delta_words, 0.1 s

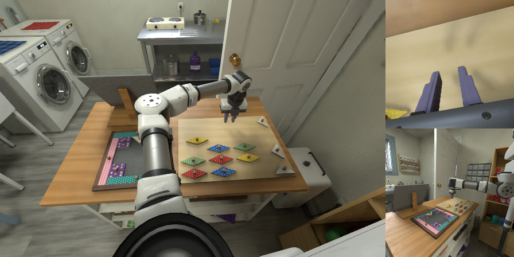R 180 554 566, -1 100 9, 100 0 7, 26. Base. Camera 1438, 0 74 68, 100 0 0

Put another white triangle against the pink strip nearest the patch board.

R right 55 up 1 away 11 tipaway 1
